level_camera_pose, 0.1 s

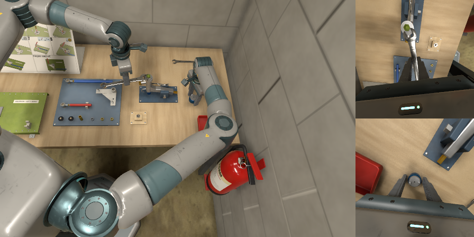R 180 978 628, 0 100 0, -42 0 91, 56. L -148 829 608, 0 100 0, 31 0 -95, 17. Base. Camera 993, 9 88 46, 99 -10 0
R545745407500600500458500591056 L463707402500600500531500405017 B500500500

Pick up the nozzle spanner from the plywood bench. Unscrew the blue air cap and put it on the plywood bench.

L464707403500600500531500405000
